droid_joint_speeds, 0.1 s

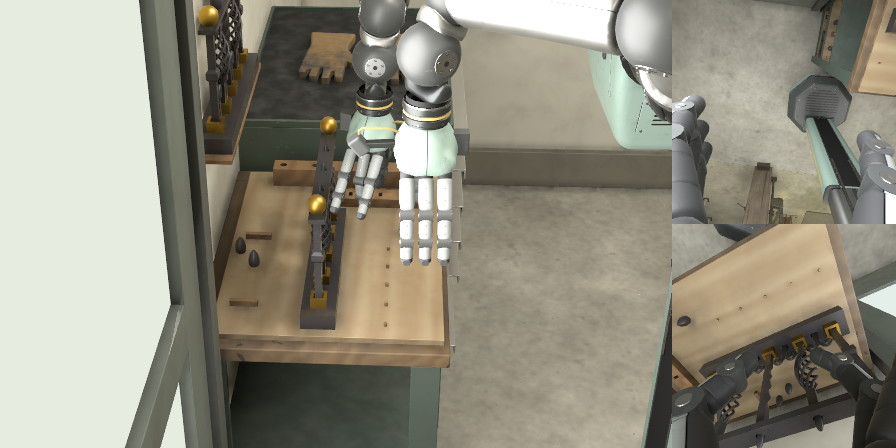R joints 104 19 -114 108 -67 5 110, 474 -60 1089, 2 1 -100, 38 92 2, 45, tips 0 -32 145, 23 100 131, 0 30 147, -23 101 131. L joints 155 58 -142 127 -78 28 -123, 408 339 1268, 0 0 -100, 0 -100 0, 126, tips 0 76 145, 23 -74 147, 0 -74 147, -23 -74 147. Torso joints 921. Base. Camera 479 1578 2025, 3 -85 -52, -100 -3 -1

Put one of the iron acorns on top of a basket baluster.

[-0.22, 0.44, -0.22, 0.28, 0.13, -0.41, -0.08, 0.64, 0.000, 0.000, 0.000, 0.000, 0.000, 0.000, 0.000, 0.000, 0.000, 0.000, 0.000, 0.000, 0.00, 0.01, -0.01, -0.01, 0.00, 0.00, -0.01, 0.00, 0.000, 0.000, 0.000, 0.000, 0.000, 0.000, 0.000, 0.000, 0.000, 0.000, 0.000, 0.000, 0.000, 0.000, 0.000, 0.00]
